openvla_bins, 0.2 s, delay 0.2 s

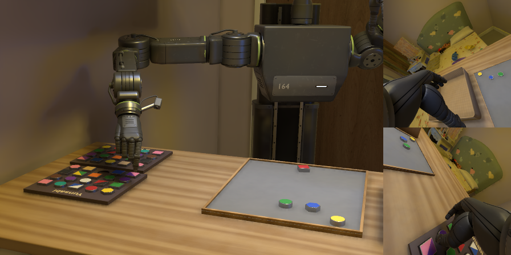R -136 87 1210, -2 97 23, 16 23 -96, 23, tips 13 15 105, 13 64 105, 6 37 62, -9 34 55, -18 33 49. L 422 -216 1125, -1 97 23, -5 -23 97, 81, tips 13 10 103, 18 -89 104, 3 -90 105, -11 -90 102, -24 -88 86. Base. Camera 415, 1 -97 -23

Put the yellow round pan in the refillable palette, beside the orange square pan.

160 132 110 128 128 128 72 128 128 128 128 128 128 128 128 128 128 128 128 128 128 128 128 128 128 128 128 128 255 128 128 128 128 128 128 128 128 128 128 128 128 128 128 128 128 128 128
